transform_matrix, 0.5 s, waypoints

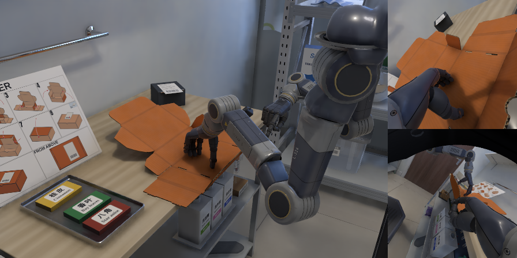R 344 -262 760, 9 39 -92, 17 90 40, 0, tips 33 78 94, 29 110 122, 5 40 64, -10 38 59, -22 37 55. L 455 45 778, -1 1 -100, -86 51 2, 73, tips 15 -3 124, 21 -91 125, 4 -90 125, -12 -92 122, -28 -93 108. Base. Camera -22 970 1372, 44 -79 -43, -87 -50 2
right matrix: -0.981 0.172 0.086 0.344 0.193 0.899 0.393 -0.262 -0.010 0.402 -0.916 0.760; gripper: 0.000; thumb: 0.033 0.078 0.094; index: 0.029 0.110 0.122; middle: 0.005 0.040 0.064; ring: -0.010 0.038 0.059; little: -0.022 0.037 0.055
left matrix: -0.515 -0.857 -0.012 0.455 -0.857 0.515 0.010 0.045 -0.002 0.015 -1.000 0.778; gripper: 0.073; thumb: 0.015 -0.003 0.124; index: 0.021 -0.091 0.125; middle: 0.004 -0.090 0.125; ring: -0.012 -0.092 0.122; little: -0.028 -0.093 0.108
base: 0.000 0.000 0.000

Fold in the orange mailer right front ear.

right matrix: -0.999 0.030 0.018 0.345 0.035 0.914 0.405 -0.218 -0.004 0.406 -0.914 0.773; thumb: 0.033 0.078 0.095; ring: -0.010 0.038 0.058
left matrix: -0.512 -0.859 -0.036 0.455 -0.859 0.511 0.020 0.047 0.001 0.041 -0.999 0.770; gripper: 0.078; thumb: 0.014 -0.003 0.124; middle: 0.002 -0.099 0.127; little: -0.027 -0.093 0.108
